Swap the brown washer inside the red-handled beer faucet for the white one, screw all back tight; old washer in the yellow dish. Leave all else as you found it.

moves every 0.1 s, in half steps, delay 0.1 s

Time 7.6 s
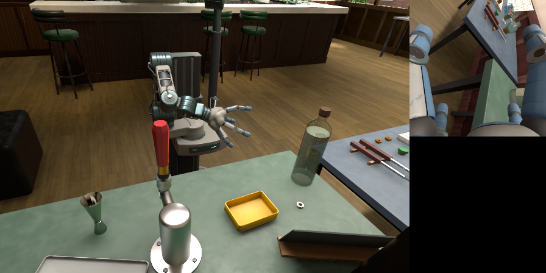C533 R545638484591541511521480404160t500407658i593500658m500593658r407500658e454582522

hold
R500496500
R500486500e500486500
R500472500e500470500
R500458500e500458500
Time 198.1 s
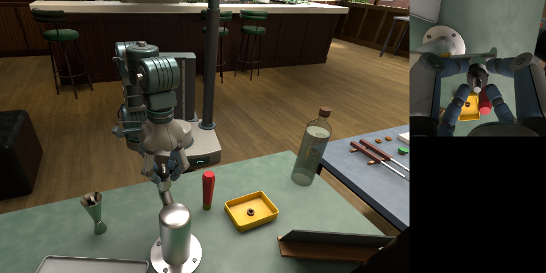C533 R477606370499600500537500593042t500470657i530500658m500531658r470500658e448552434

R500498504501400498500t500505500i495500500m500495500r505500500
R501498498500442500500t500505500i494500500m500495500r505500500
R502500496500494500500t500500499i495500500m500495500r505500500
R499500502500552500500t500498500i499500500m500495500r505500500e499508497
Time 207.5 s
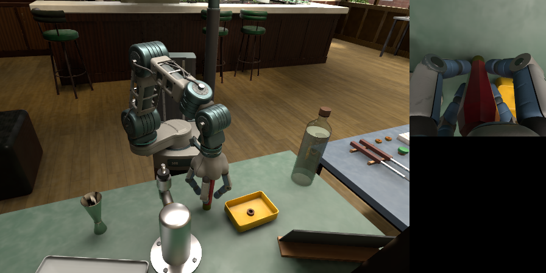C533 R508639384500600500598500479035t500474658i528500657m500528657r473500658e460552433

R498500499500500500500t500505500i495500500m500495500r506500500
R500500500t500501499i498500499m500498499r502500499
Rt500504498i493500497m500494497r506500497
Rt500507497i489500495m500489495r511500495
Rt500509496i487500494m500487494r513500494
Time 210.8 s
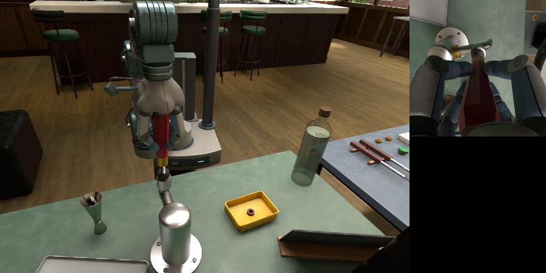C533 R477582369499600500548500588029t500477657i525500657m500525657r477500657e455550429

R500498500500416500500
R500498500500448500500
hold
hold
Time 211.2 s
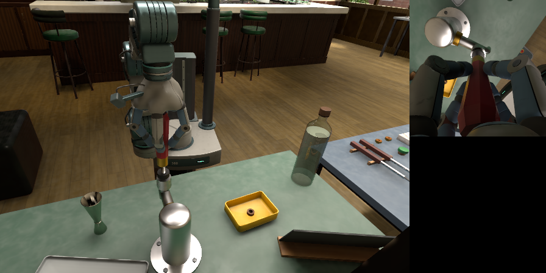C533 R477582369499600500494500600029t500477657i525500657m500525657r477500657e455550429

R500500500500500500500
hold
R500502500
R500504500
R500508500
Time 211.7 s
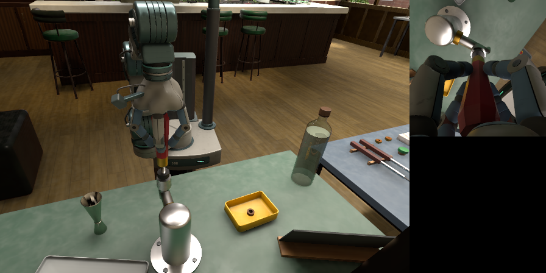C533 R477582369499600500493500600029t500477657i525500657m500525657r477500657e455550429

R500510500
R499510502
R499510502
R500510500
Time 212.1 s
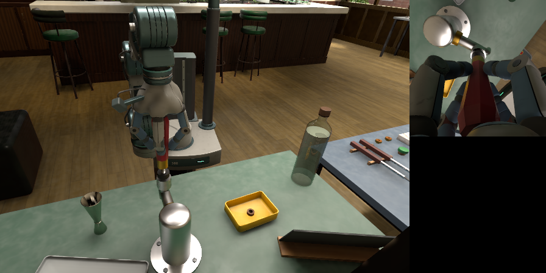C533 R477584369499600500493500600029t500477657i525500657m500525657r477500657e454550430

R500510500
R500510500
R500510500
R500510500
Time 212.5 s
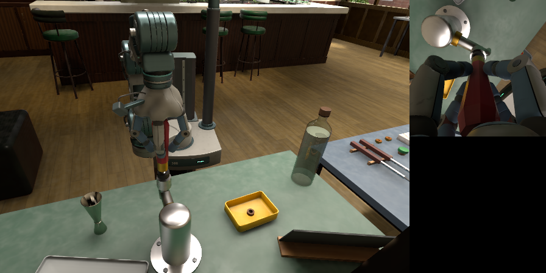C533 R477586369499600500493500600029t500477657i525500657m500525657r477500657e453550431

R500510500
R500510500
R500500500
hold
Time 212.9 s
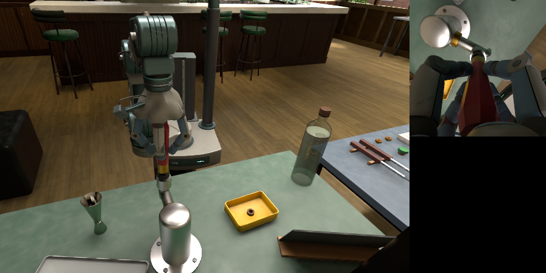C533 R477587369500600500493500600029t500477657i525500657m500524657r477500657e453550432

hold
hold
hold
hold
R500500500500508500500
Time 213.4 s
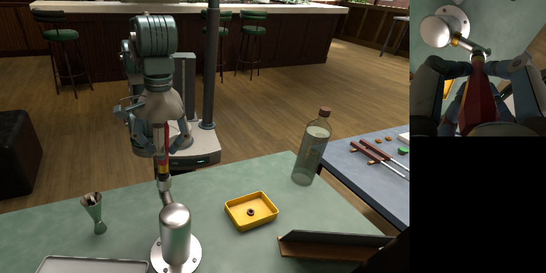C533 R477587369500600500493500600029t500477657i525500657m500525657r477500657e453550431

R500500500498544499500i487500495m501487495r513500494
R500500500498586499500i487500494m501487494
R498500499500608500500t500508497m501487494
R498500499500612500500m501487494
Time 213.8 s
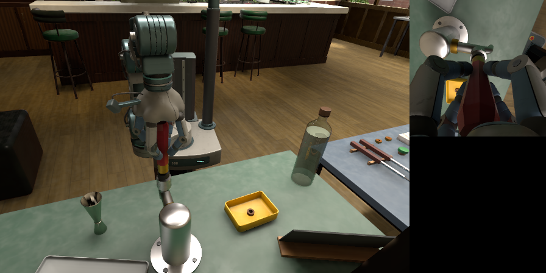C533 R477587369500600500533500594029t500477657i525500657m500524657r477500657e453549432

R498500499500614500500m501487494
R498500499500614500500
R500500500500612500500
R500500500500612500500
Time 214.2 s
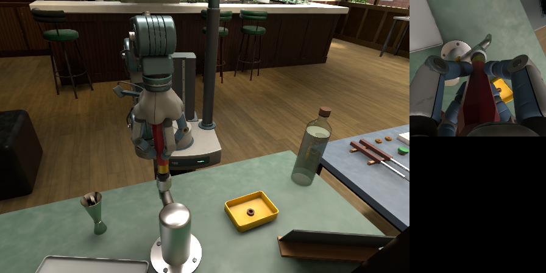C533 R477587369500600500592500540029t500477657i525500657m500524657r477500657e455549433

R499500502500612500500
R499500502500612500500e502500501
R499500502500612500500
R499500502501614498500
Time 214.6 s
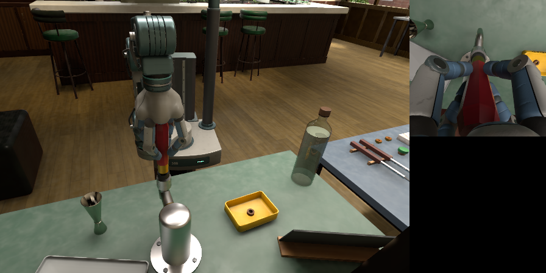C533 R477587369500600500592500461029t500477657i525500657m500524657r477500657e456548434

R502500501501614498500
R502500501500612500500
R502502501502612501500
R502502501500614500500
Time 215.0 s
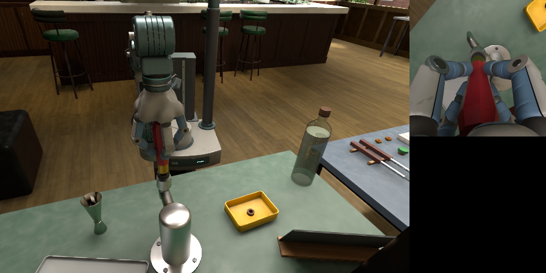C533 R477588370500600500535500406029t500477657i525500657m500524657r477500657e458548434

R502500501500614500500
R502500501500612500500e509498504
R502502501500612500500
R502502501500612500500
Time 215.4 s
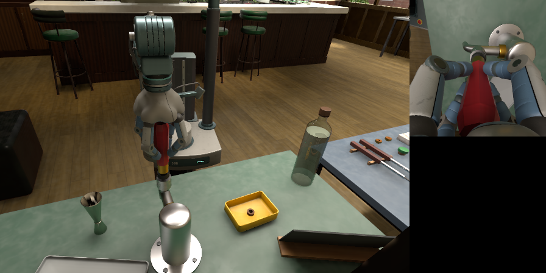C533 R477588370500600500455500411029t500477657i525500657m500524657r477500657e461548435

R503500499500614500500
R503500499500614500500
R503502499500612500500
R503502499500612500500
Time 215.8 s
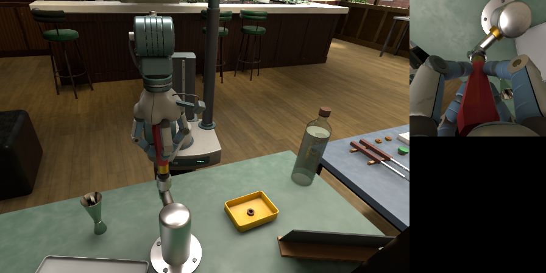C533 R477588370500600500404500472029t500477657i525500657m500525657r477500657e464548436

R503502499499612502500e515500505
R501502498499612502500
R501502498500612500500
R501502498500614500500t500506497i490500496m501490496r511500495
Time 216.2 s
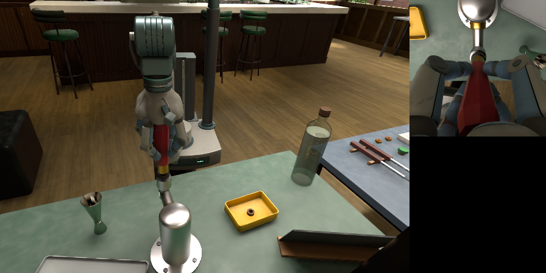C533 R477588370500600500413500550029t500477657i525500657m500524657r477500657e468548437

R501502498500614500500t500502499i497500499m500497499r504500499
R501502498499606502500t500499500i501500500m500501500r499500500
R501502498499568502500t500497500i503500500m500503500r497500500
Rt500495500i505500500m500505500r495500500
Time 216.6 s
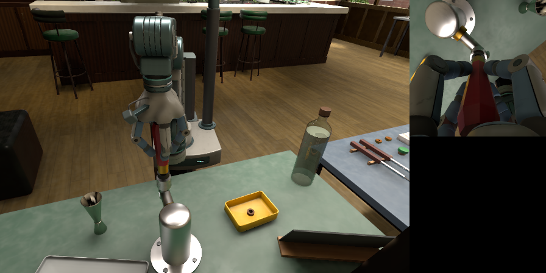C533 R477588369500600500473500596031t500476657i526500657m500526657r476500658e474548437

Rt500493500i506500500m500507500r492500500
Rr494500500
R500498500500500500500i502500500m500502500
hold
